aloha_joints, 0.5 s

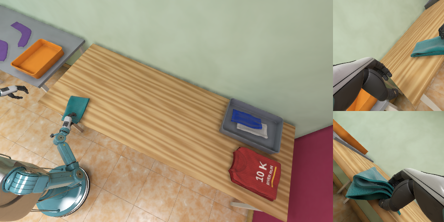R joints 19 22 -41 113 -29 -50 54, 541 -102 26, 58 8 -81, 80 10 59, 33, tips 15 22 124, 21 70 125, 4 70 125. L joints 59 58 -45 109 60 -54 17, 578 249 162, 23 -12 -97, -86 43 -26, 37, tips 15 -21 124, 21 -73 126, 4 -73 125. Torso joints 262. Base. Camera 186 -849 1296, 44 4 -90, 24 -97 8
[1.024, 1.014, -0.780, 1.908, 1.041, -0.949, 0.296, 0.38, 0.015, -0.021, 0.124, 0.021, -0.073, 0.126, 0.004, -0.073, 0.125, 0.329, 0.381, -0.716, 1.964, -0.512, -0.868, 0.943, 0.34, 0.015, 0.022, 0.124, 0.021, 0.070, 0.125, 0.004, 0.070, 0.125, 0.262, 0.000, 0.000, 0.000]

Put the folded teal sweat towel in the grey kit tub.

[1.024, 1.015, -0.780, 1.908, 1.041, -0.949, 0.296, 0.38, 0.015, -0.021, 0.124, 0.021, -0.073, 0.126, 0.004, -0.073, 0.125, 0.350, 0.390, -0.722, 1.985, -0.439, -0.926, 0.903, 0.17, 0.015, 0.030, 0.124, 0.021, 0.060, 0.126, 0.004, 0.060, 0.125, 0.262, 0.000, 0.000, 0.000]
